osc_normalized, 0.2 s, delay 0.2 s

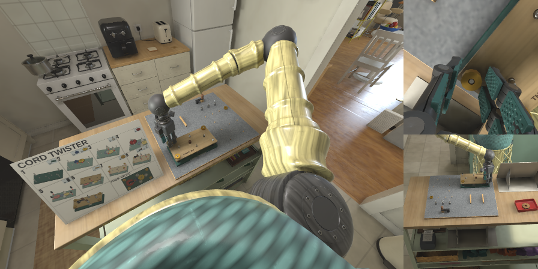R 593 -185 991, 0 0 -100, -96 -28 0, 36. Base. Head -36 50. Camera 113 -46 1593, 52 -38 -76, -59 -81 0

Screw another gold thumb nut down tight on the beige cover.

[-0.003, 0.001, -0.001, 0.001, 0.000, 0.611, 0.36, 0.000, 0.000, 0.000, 0.000, 0.000]
